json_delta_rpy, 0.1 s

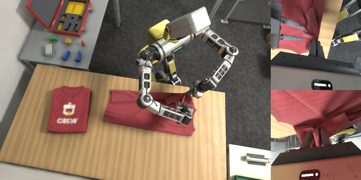R 406 -143 858, -50 50 -71, -70 -71 0, 33. L 378 -79 917, -26 -27 -93, -71 70 0, 3. Base. Camera 517 -652 2104, -29 22 -93, 58 82 1

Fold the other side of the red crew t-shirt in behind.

{"right": {"position": {"x": -3.0, "y": 2.5, "z": -2.6}}, "left": {"grip": 0.04}}
